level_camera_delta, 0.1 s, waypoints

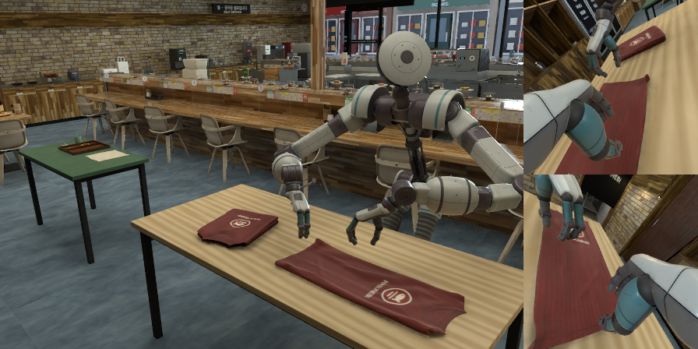R 142 789 1686, 1 99 -12, 10 -12 -99, 51, tips 21 22 153, 30 93 154, 6 93 155. L 377 789 1587, -10 100 1, 99 10 -14, 51, tips 21 -22 153, 30 -93 155, 6 -94 154. Base. Camera 909, -1 30 95, 100 4 0

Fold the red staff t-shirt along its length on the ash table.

R500502477502488501501t500500500i500500500m500500500 L481503514500512498499t500500500i500500500m500500500 B500500500
